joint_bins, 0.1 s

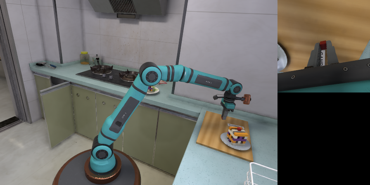R joints 59 24 79 0 78 13, 486 -709 444, 0 0 -100, 95 31 0, 15. Base. Camera -697 -561 1030, 85 36 -39, 41 -91 6

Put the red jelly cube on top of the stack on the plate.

128 126 129 128 128 126 34 128 128 128
